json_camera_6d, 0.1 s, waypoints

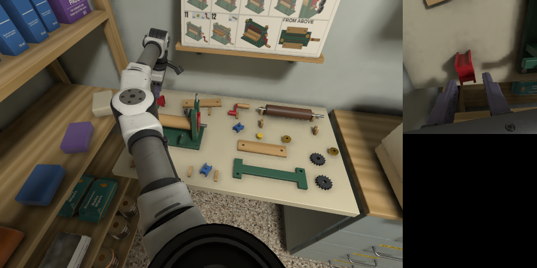R -185 -179 842, -17 63 76, -2 76 -64, 35. Base. Head 10 50. Camera 605, 0 -65 -76
{"arm": {"position": [-0.185, -0.179, 0.842], "rotation": [0.985, 0.128, 0.117, -0.023, 0.764, -0.644], "gripper": 0.035}, "base": [0.000, 0.000, 0.000], "head": [0.183, 0.868]}

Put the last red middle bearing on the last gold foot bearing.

{"arm": {"position": [-0.186, -0.179, 0.851], "rotation": [0.983, 0.149, 0.104, -0.047, 0.762, -0.646], "gripper": 0.035}, "base": [-0.001, 0.000, 0.001], "head": [0.181, 0.868]}
